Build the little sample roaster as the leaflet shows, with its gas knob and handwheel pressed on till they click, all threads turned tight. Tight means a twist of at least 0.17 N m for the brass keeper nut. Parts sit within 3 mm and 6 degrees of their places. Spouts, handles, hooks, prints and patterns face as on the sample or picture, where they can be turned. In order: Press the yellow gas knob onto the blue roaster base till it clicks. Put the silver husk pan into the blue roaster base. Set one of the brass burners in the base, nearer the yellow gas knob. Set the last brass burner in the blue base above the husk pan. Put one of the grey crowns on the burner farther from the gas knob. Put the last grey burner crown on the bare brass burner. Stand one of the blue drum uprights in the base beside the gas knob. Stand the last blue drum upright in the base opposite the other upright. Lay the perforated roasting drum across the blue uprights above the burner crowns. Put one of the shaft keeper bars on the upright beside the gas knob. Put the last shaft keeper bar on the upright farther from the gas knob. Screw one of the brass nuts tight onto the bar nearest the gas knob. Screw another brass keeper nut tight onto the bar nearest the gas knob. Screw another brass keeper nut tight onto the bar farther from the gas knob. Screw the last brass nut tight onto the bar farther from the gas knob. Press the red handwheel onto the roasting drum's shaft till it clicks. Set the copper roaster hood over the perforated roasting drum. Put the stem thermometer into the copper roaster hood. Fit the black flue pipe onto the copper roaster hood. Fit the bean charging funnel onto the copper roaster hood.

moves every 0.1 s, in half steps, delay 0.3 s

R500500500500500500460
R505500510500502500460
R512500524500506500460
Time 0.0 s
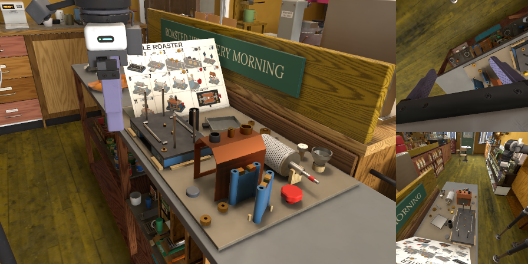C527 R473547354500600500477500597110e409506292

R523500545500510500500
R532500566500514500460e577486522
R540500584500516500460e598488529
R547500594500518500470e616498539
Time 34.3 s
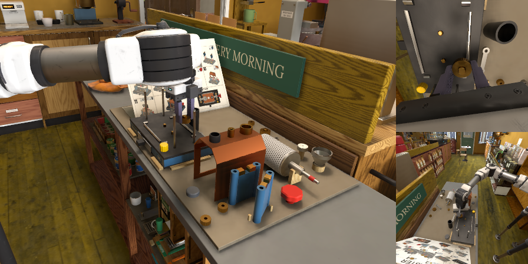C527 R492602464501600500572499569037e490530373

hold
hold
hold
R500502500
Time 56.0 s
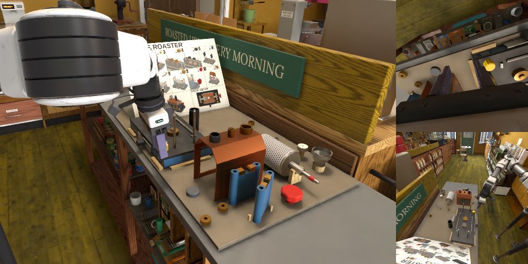C527 R480602416512599507458499591047e472519324

R558538450502492494500
R535556471e495542485
R514558491500498496500
R507542498
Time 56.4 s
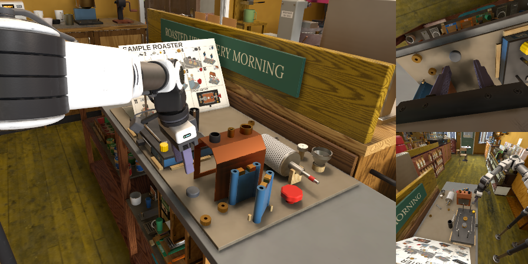C527 R498603400516598509452499588047e462520313

R499522502
hold
hold
R500500500
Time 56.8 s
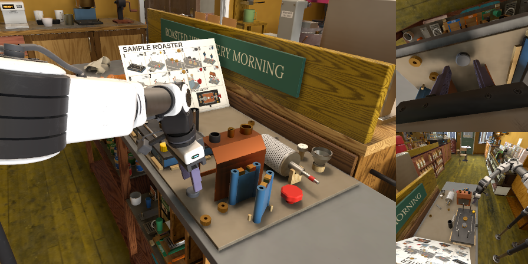C527 R501613398518598510451500587047e462527311

hold
R502504501
R501512503500498500500
R503520503
R505526504
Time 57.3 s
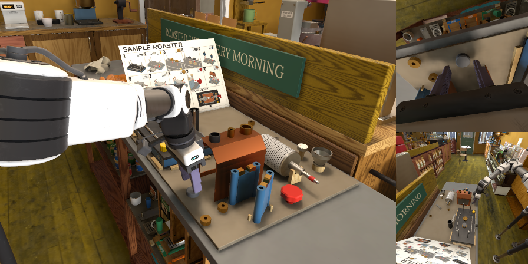C527 R501614398518598510451500587047e462528311

R505526504
R503524503
R501516503
hold
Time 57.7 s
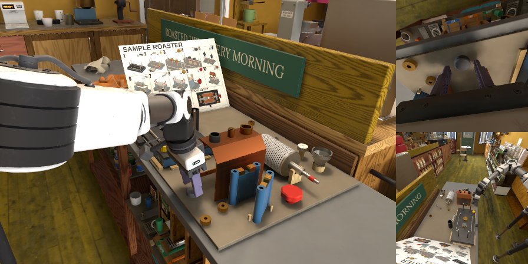C527 R502617399518598510450500587047e463530312

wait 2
R500500500500500500460
R500500500499500502460
R500500500499500502460
R500500500500500500460
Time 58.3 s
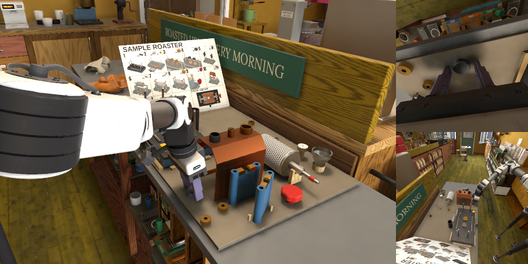C527 R502621399518598510450500587047e464532312

R500500500500500500466
hold
hold
hold
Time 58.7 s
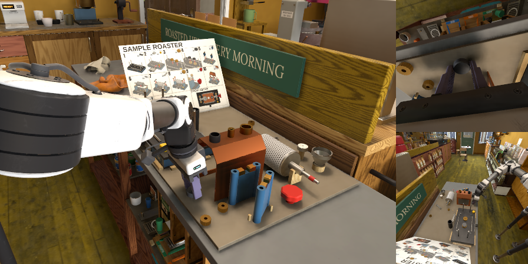C527 R502621399518598510450500587033e464532313

R498486499
R494468498
R479448494
R461436491
R449422489
R444420495
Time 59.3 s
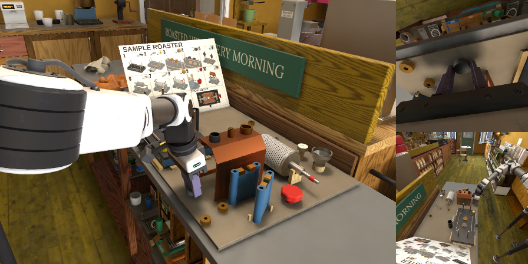C527 R502619399518598510450500587033e464530312

R439438524
R431464555
R425486576e551498550
R426496581
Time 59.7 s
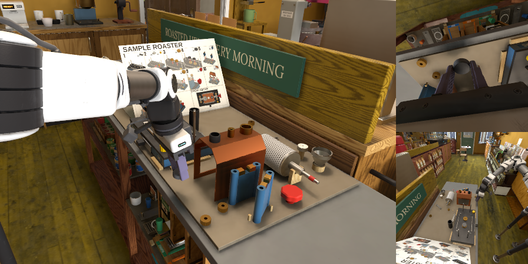C527 R493603397518598510450501587033e457520308

R433500583
R444500590
R462500599
R484500603
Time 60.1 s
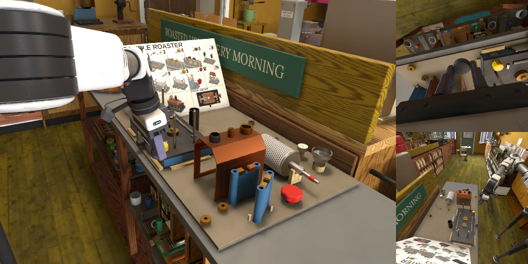C527 R479599410518598510450501587033e465517317

R510498602
R530498600
R546498597
R554500594
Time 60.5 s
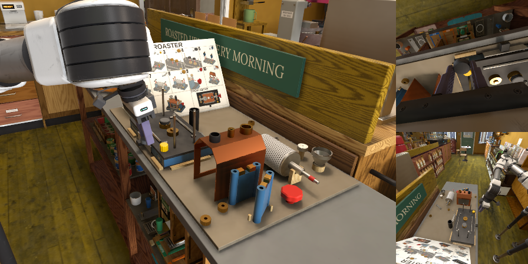C527 R470599426518598509450501587033e479518337

R554504583
R545508571
R531516546
R516520525
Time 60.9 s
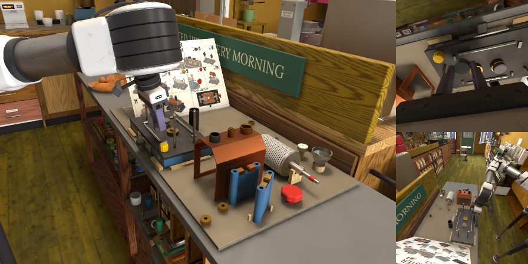C527 R478599448517598509450501587033e486520356

R506516507
hold
hold
hold
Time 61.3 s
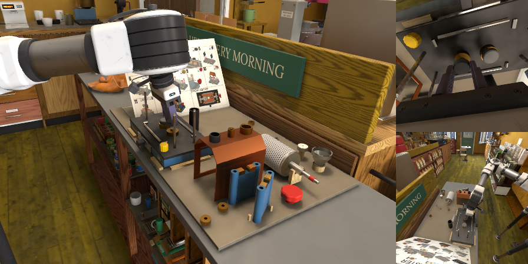C527 R484601458517598509450501587033e488523366

hold
R502502501
R501506503
R503510503
R502512501
R502512501
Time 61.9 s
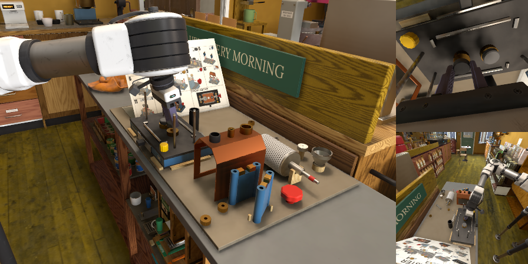C527 R485603459518598510450501587033e488524366

R500512500
R500510500
R500510500
R500508500
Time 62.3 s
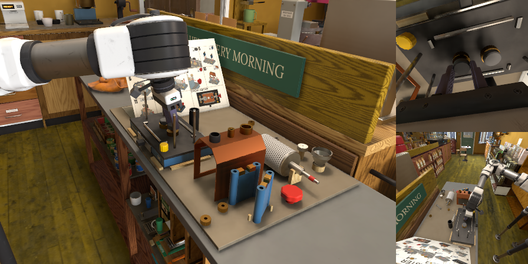C527 R485605459518598509450501587033e488525367

hold
hold
R500502500500500500514
hold
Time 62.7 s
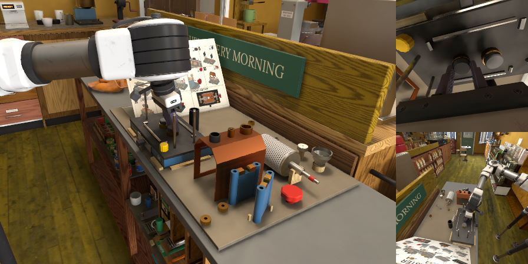C527 R485607459518598509450501587033e489526367

hold
hold
hold
hold
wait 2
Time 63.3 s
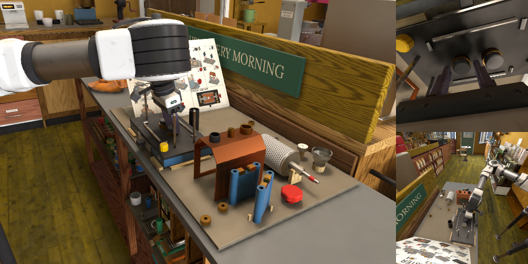C527 R485607459518598509450501587047e489526367

R498484499
R497462497501502503483
R497434497503512503500
R499414497503526503500e492462488
R502398494504538506500e489458489
R510394487505548508500
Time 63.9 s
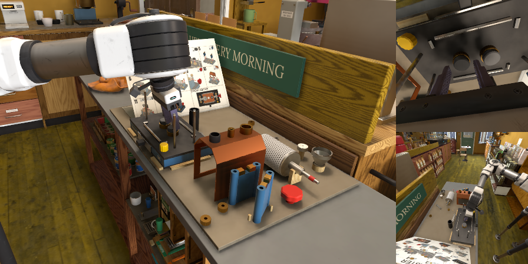C527 R485602459517598510451500587047e488524366

R525412464507558509500
R540436447507566509500
R555466429505570508500
R561484421505570510500
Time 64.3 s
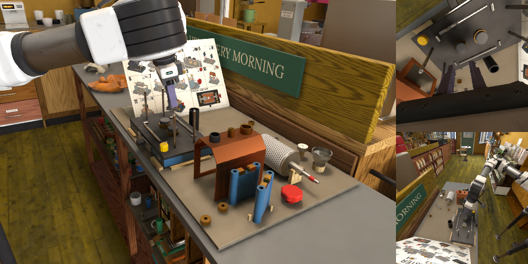C527 R486585458516598509473496596030e486516363

R564496413505568510500
R567498410505568508500
R567502410505568508500
R568502413505570508500
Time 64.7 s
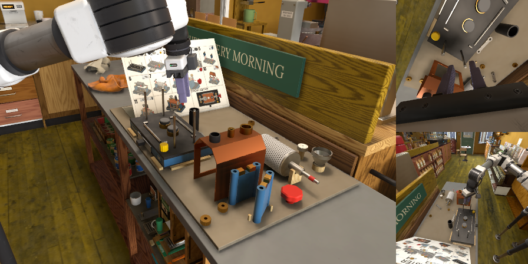C527 R497576443512599506525491596030e482512351

R566502412503570508500
R567500410502570505500
R567500410502568505500
R566500412502568507500
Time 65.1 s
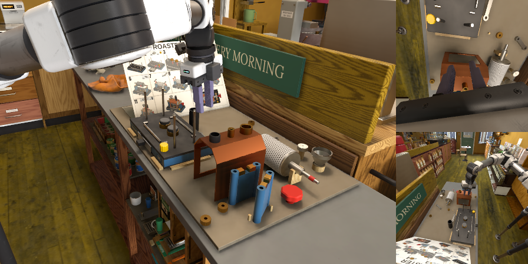C527 R509576427509599505563491577030e477512338

R566502412502570507500
R566502412502570507500
R566502412500570504500
R564508413500568504500
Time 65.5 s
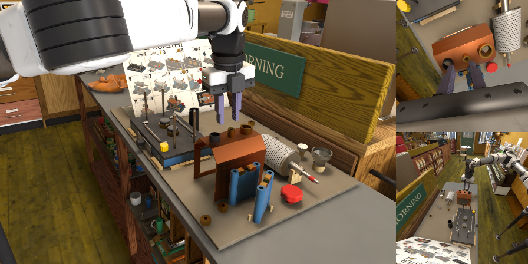C527 R524576408506600502594494533030e473512330

R558522422500568504500
R549542433500566506500
R530566460499556504500
R513580484499542502500
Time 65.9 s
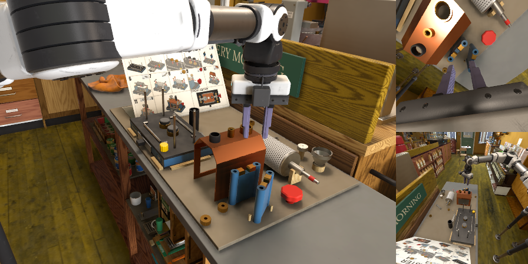C527 R535577392503600501600497491030e471513326

R501572496499524502500
R500550500
R500524500500502500500
hold
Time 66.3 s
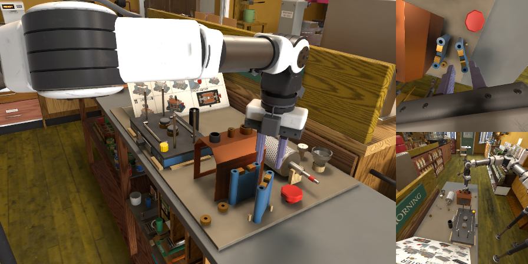C527 R542588383500600501588500453030e472518326

R500500500
hold
hold
R500510500
R500522500498498499500
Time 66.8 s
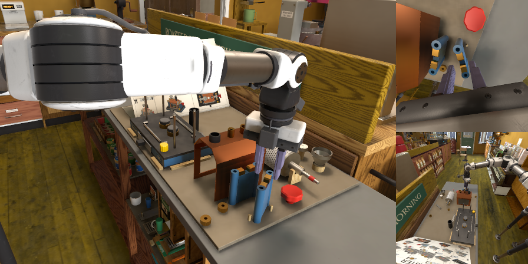C527 R542595383499600501586501449030e473521326

R500536500498496499500
R501542503
R501538503501496498500
R502528501
R500514500
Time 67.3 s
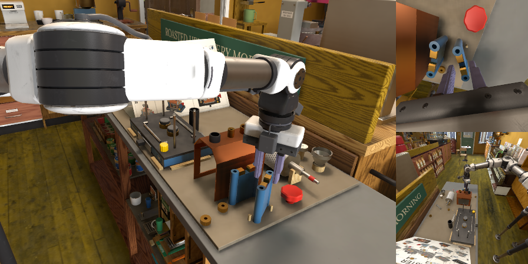C527 R542599383500600500587500450030e474523326

hold
hold
R500500500500500500470
hold
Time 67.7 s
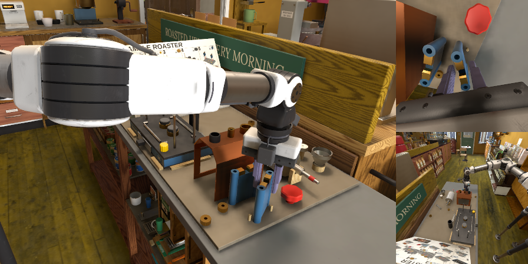C527 R542605383500600500588500452030e474526326

hold
hold
hold
hold
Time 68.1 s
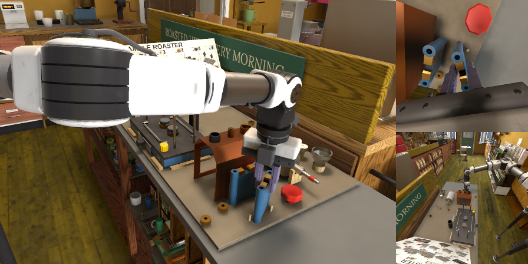C527 R542605383500600500588500452014e474526326

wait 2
R500484500
R500464500
R500434500
R498410499
R498394499
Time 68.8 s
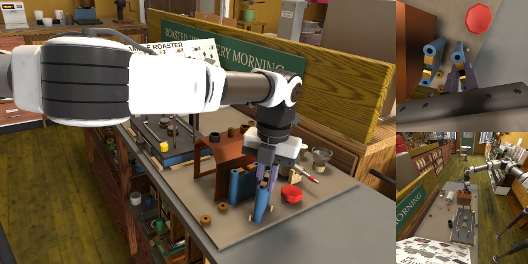C527 R542603383500600500588500452013e474526326

R500386500
R500384500
R497386503500504500500
R481402522500510500500e494464510
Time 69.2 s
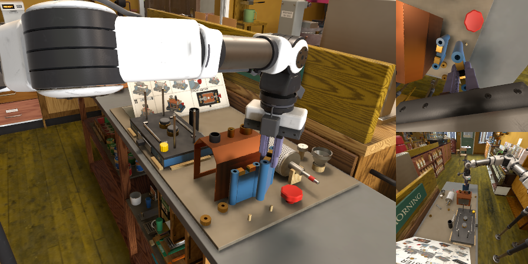C527 R542589383501600500588500452013e472518326

R463424546500518500500e497482507
R445456569500522500500
R435480580499522502500e505496510
R429494588499522502500e513506516
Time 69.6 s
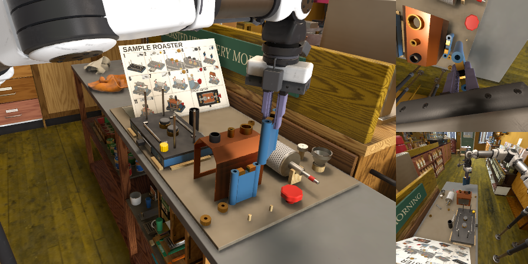C527 R540565386501600500585500448013e470508327

R428498590500522500500e515504521
R428500590500522500500
R429498588500522500500e519500533
R429498588502522501500e526512538
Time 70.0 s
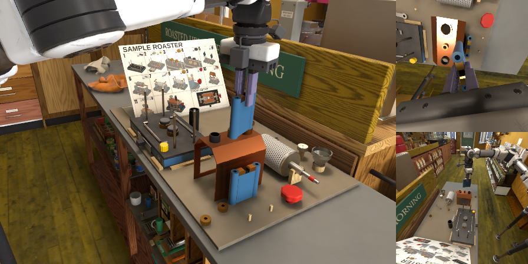C527 R527561402500600499576499435013e471507330

R429500588502522501500e524504544
R428500590500522500500e521490551
R429500588500522500500e520486559
R435502584500522500500e525508557
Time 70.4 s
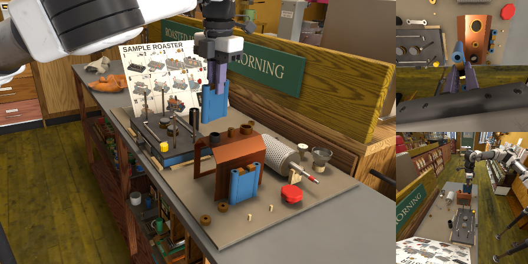C527 R515561417501600499567499426013e475508336

R445508571500518500500e525520551
R461514549500512500500
R479518526502506501500
R492514510
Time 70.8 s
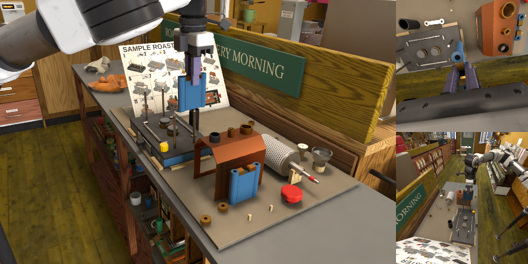C527 R499562437501600499553499415013e479507347

R499506502500502500500
hold
hold
hold
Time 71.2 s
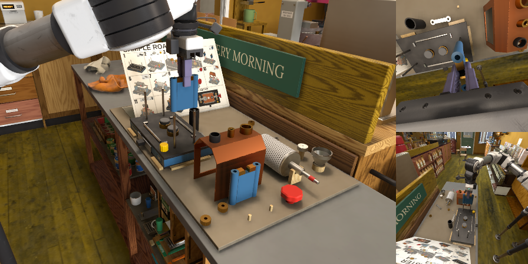C527 R495565442501600500550500413013e482509352

hold
R499500497502498501500
R499504497
R501508498502500501500
R500510500
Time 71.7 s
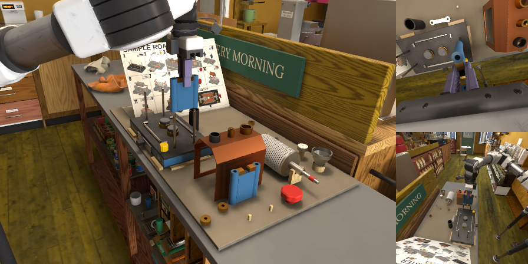C527 R495565442501600499549499413013e482509352

R500510500
R498510499
R500510500
R500510500
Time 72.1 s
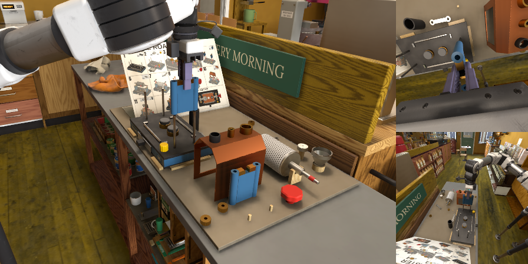C527 R495567441500600500550500413013e482510351

R500506500
hold
hold
R500514500
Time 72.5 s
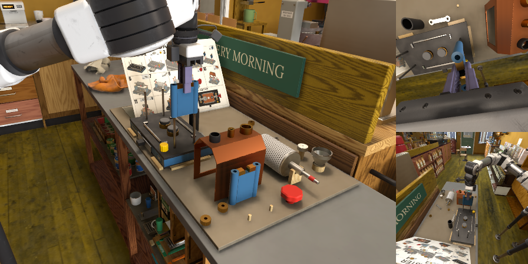C527 R495569441500600500550500413013e482512351

R500532500
R500552500
R500562500
R500570500
R500570500
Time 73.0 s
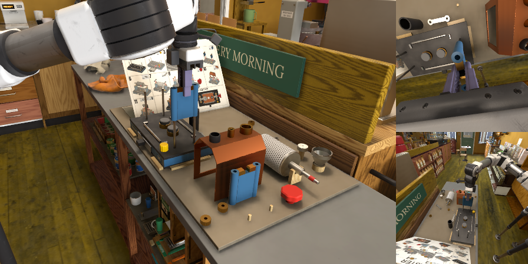C527 R495573441501600500550500413013e483513351

R500560500
R500546500
R500530500
R500520500
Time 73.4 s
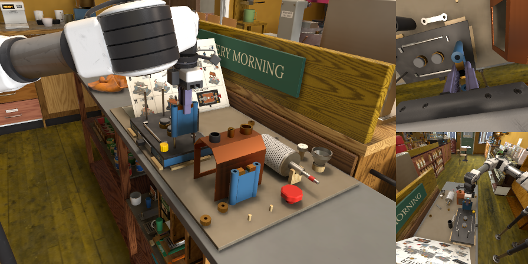C527 R495586442500600500550500413013e484519351

hold
hold
hold
hold
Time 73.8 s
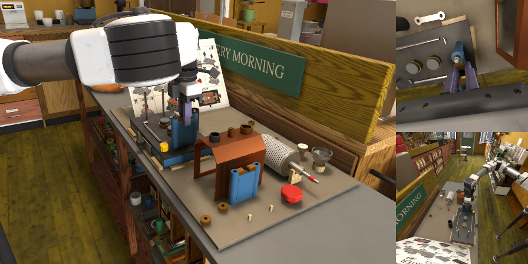C527 R495594442500600500550500413013e485523352

R500500500500500500514
hold
hold
hold
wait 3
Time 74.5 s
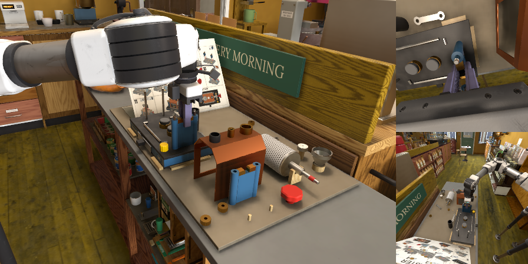C527 R495594442500600500550500413014e485523352

hold
R498484499
R498464499500498500500
R500438500500492500500
R504424495500484500540
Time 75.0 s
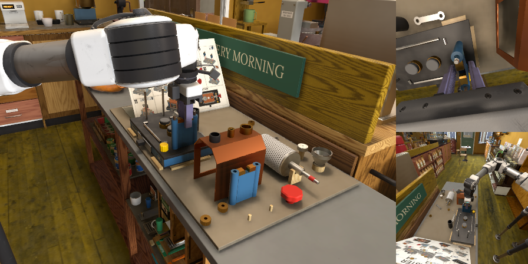C527 R495594442500600500550500413027e485523352

R520426476500464500540
R539444451500446500540
R555470429500436500540
R566488418498434499540
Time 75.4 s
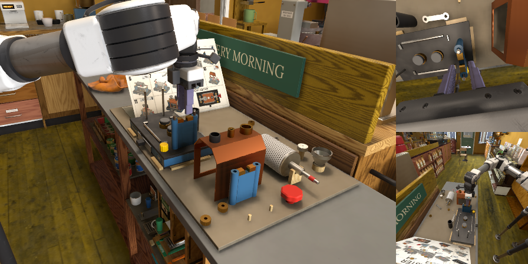C527 R496582441501600501556500417027e484518351

R570498414498432499539
R570500414500432500500
R571500412500432500500
R571500412498432499500
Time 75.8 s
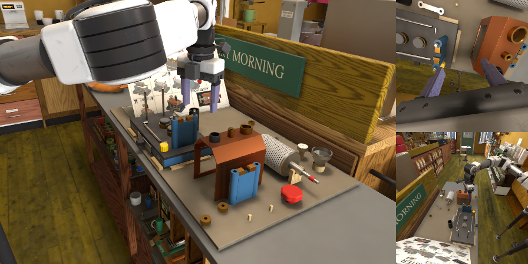C527 R507576427500600500586500449082e481518341

R570504414498432499500
R567508417498432499500
R561526425501432498500
R550546438501434498500
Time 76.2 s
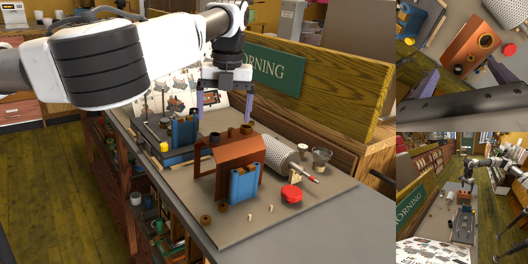C527 R521576409500600500600500493099e477522331

R530568462498448499500
R512578485498462499500
R503568499498478499500
R500546500
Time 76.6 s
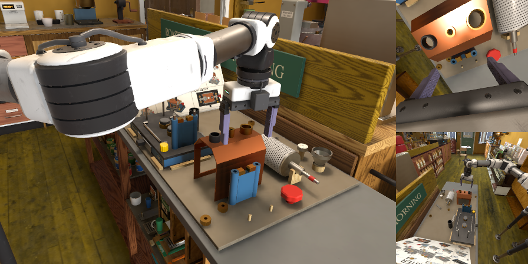C527 R533582395500600501593500538099e474527326

R499522502
hold
hold
hold
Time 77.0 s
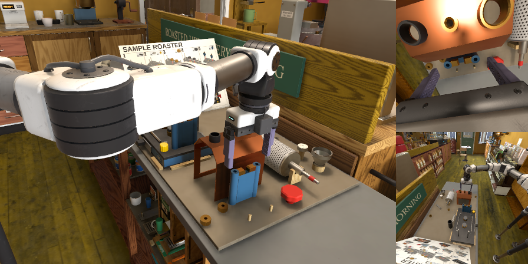C527 R533594395500600500587500550099e475534325

R500510500
R500524500
R498538499
R498542499
R498540499
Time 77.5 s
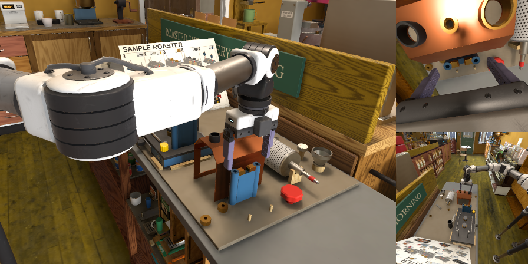C527 R533595395500600500587500550099e475535325

R500530500
hold
R500506500e497512497
R500500500
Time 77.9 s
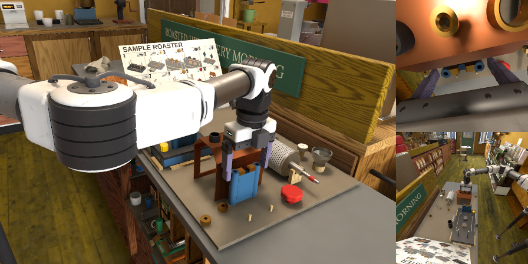C527 R533603395500600500587500550099e475538325

R500500500502500501460
R500498500502500501460
R500500500500500500460
hold
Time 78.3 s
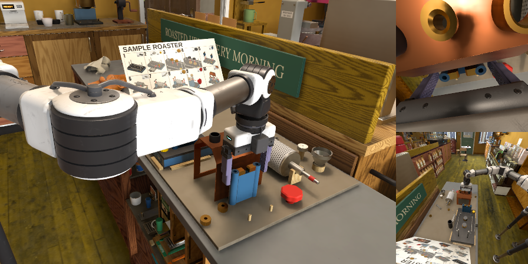C527 R533605395500600500587500550099e475541325

R500500500500500500460
R500500500500500500490
R500500500500500500490
R500500500500500500490
